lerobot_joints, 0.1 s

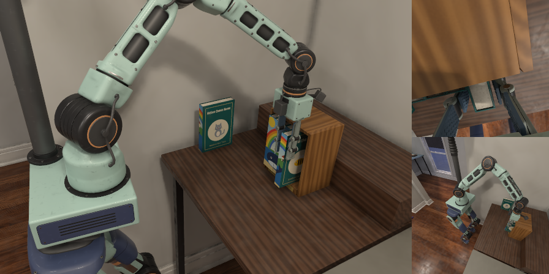R joints -26 41 -33 92 26 55 -23, 568 26 159, 0 0 -100, 11 -99 0, 38. Torso joints 359. Base. Camera 5 -720 752, 32 79 -53, 93 -37 2
{"j1.pos": -25.6, "j2.pos": 41.3, "j3.pos": -32.9, "j4.pos": 91.8, "j5.pos": 26.2, "j6.pos": 54.8, "j7.pos": -22.7, "grip.pos": 28, "t1.pos": 359.2, "forward.pos": 0.0, "left.pos": 0.0, "turn_left.pos": 0.0}

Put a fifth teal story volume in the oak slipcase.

{"j1.pos": -25.6, "j2.pos": 41.2, "j3.pos": -32.9, "j4.pos": 92.1, "j5.pos": 26.3, "j6.pos": 54.5, "j7.pos": -22.7, "grip.pos": 28, "t1.pos": 359.2, "forward.pos": -0.1, "left.pos": -0.1, "turn_left.pos": 0.0}
